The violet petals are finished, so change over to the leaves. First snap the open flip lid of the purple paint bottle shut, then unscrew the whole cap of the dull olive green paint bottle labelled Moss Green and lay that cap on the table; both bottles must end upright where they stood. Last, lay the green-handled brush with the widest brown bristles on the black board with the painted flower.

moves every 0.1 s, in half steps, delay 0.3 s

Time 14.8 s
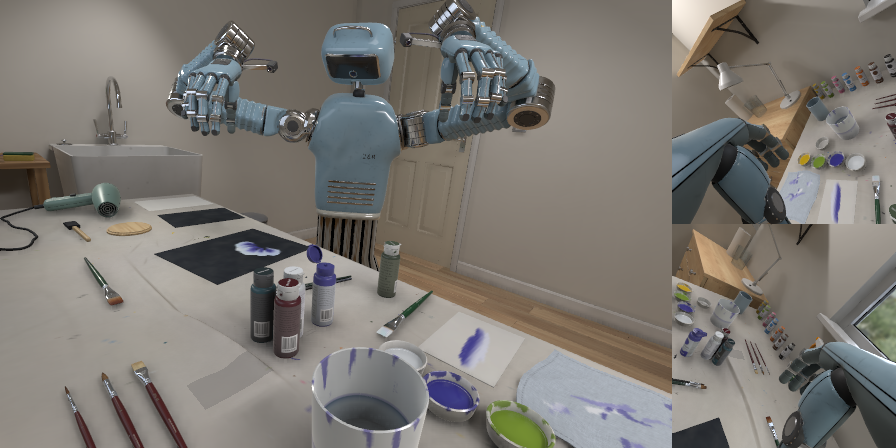C516 R443504429500600500502500400108t516523626i525655627m507655627r489656622l472656603e391488514 L551491405500600500498500600108t516477626i525345627m506345627r489344622l472344603e614479468

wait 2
Rr500488503l500497502
Rr499453501l502470515
Ri501500500r500421477l507429508
Rr501425450l509413473
Rr501457453l504441448
Rr501488477l502477458
Rr501499496l501497482
Rr501499497l502500497
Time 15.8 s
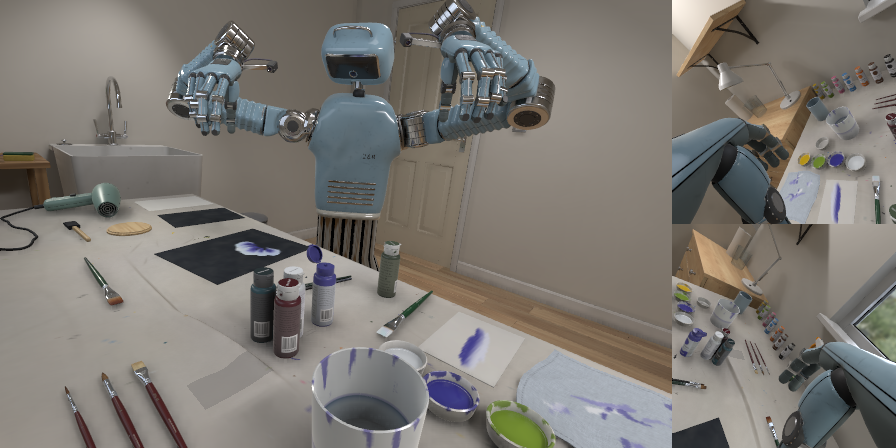C516 R443504429500600500502500400108t516523626i526655627m507655627r489569589l479569598e391488514 L551491405500600500498500600108t516477626i525345627m506345627r489344622l472344603e614479468

Rr501499497l502500497
hold
Rr500499497l501500497
Rl501500497 Lr499512503l500503502
Rr500500498 Lr499548501l502530515
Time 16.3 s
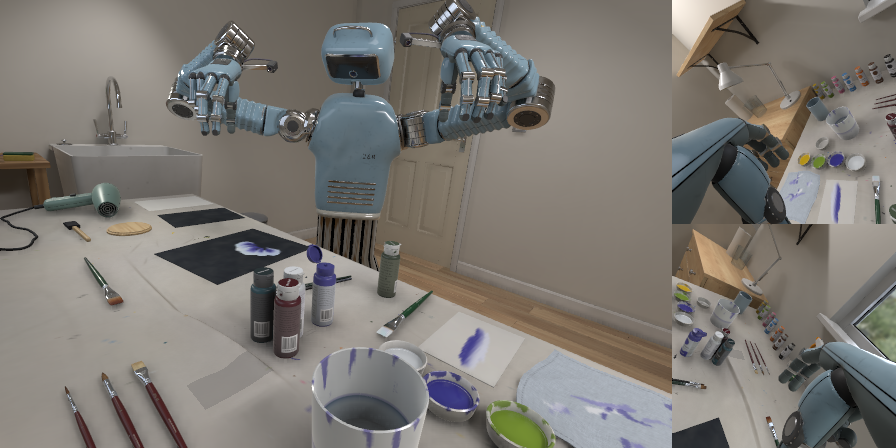C516 R443504429500600500502500400108t516523626i526655627m507655627r491563574l480560566e391488514 L551491405500600500498500600108t516477626i525345627m506345627r489344622l472344603e614479468

Li501500500r500579478l507571508
Lr502575450l509587472
Rl500500499 Lr501542456l504559448
Lr501511474l502522458
Lr501502491l501503482
Lr501501494l502500497
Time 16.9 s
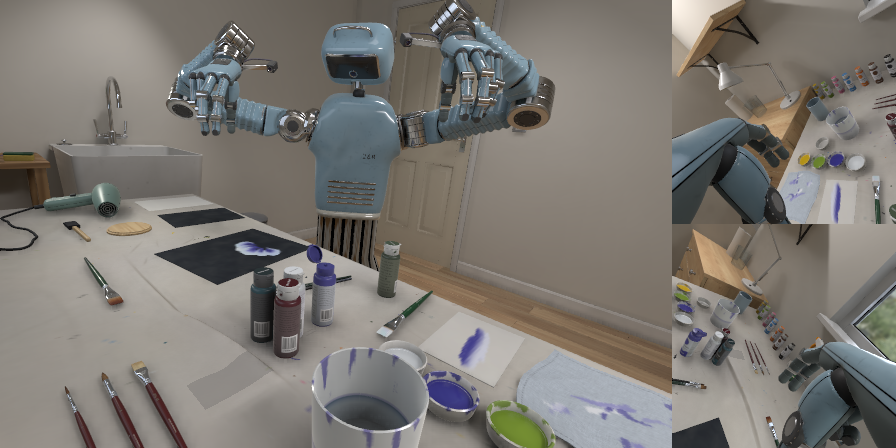C516 R443504429500600500502500400108t516523626i526655627m507655627r491563572l480560564e391488514 L551491405500600500498500600108t516477626i526345627m506345627r489432589l479431598e614479468

Lr501501497l502500497
Rt500501500i500499500m500499500 Lt500499500i500501500m500501500r500501498l501500495
Rt500508502i500488500m500488500 L503512496502502513500t500492502i500512500m500512500
Rt500510502 L506530489504504531500t500490502
Rt500510500i500488500m500488500 L515552478506508552500t500490500i500512500m500512500
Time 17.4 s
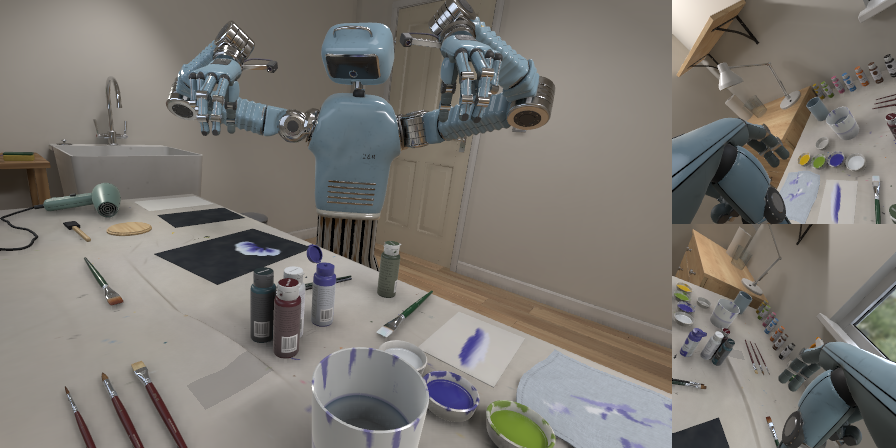C516 R443504429500600500502500400108t516523626i526655627m507655627r491563572l479560563e391488514 L551491405500600500498500600108t516477626i526345627m506345627r491436572l480439567e614479468

Rt500511499i500488500m500488500 L518570473507510569500t500490499i500512500m500512500
Rt500511499i500495500m500495500 L518580471507512579500t500489499i500512500m500512500
R500498502t500507500i500495500m500495500 L517584469508512583500t500493500i500511500m500511500
Ri500497500m500497500 L515584468508510581500t500495499i500505500m500505500
R500500500 L513586468507510579500t500495499i500503500m500503500
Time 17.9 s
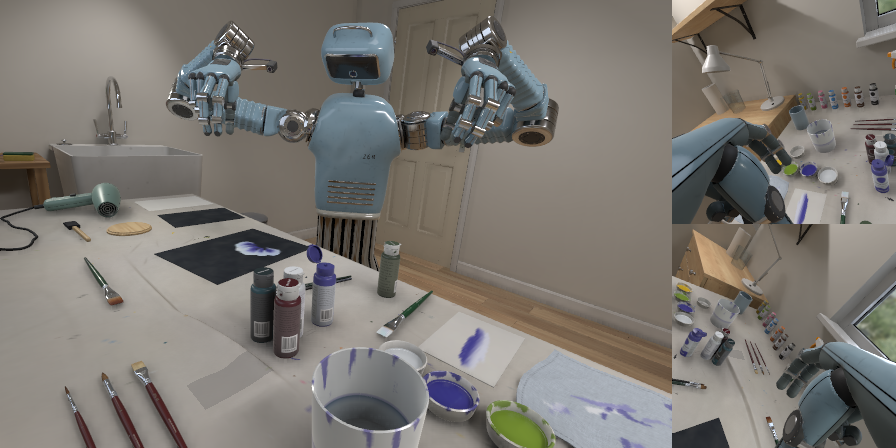C516 R443504429500600500502500400083t516537627i526637627m506637627r491563572l479560563e391488514 L551503400458591506507496600083t516463627i526364627m506363627r490437571l479440563e628496481

Rt500504499 L512574472505508568500t500496500
Rt500497499i500499500m500499500 L510556480504504550500t500496500
Rt500500501i500497500m500497500r499500497l501500497 L504532489502502529500t500496500
Rt500502500i500499500m500499500r499500500l501500499 L501512496502500513500t500496500
Rt500506500i500498500m500498500r500500497l501500498 L500502500t500499500i500502500m500502500
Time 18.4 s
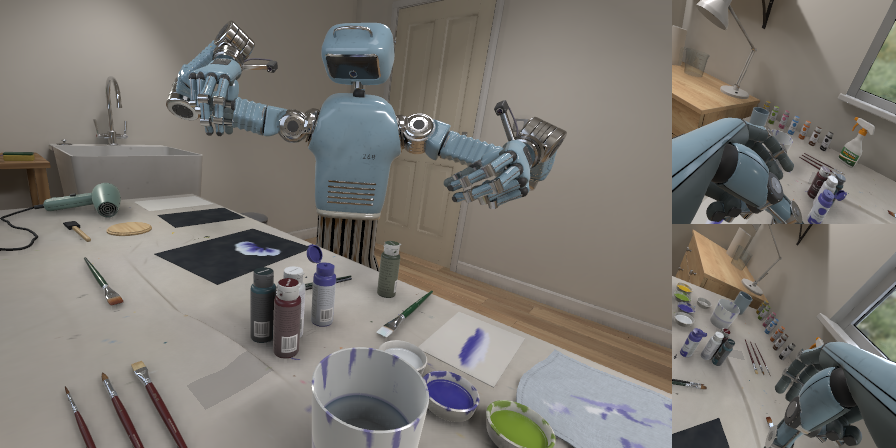C516 R444504429500600500502500400074t516543628i526633627m506633627r491563572l479560563e391488514 L553522392411542517519499598068t516455628i526372627m506371627r490437571l479440563e627528489

Rt500508500i500496500m500496500r500500496l501500496 Lt500496500i500504500m500504500r500500497l501500497
Rt500501500i500502500m500502500r500500502l501500501 Lt500498500i500499500m501500500r500499500l501500500
Rt500498500r500500503 Lt500499500i500498500m500499500r500500501
R498500498500500498500r500500503l501500502 Lm500498500
R495502493501498496500r500501501l501500501 Lr500500501
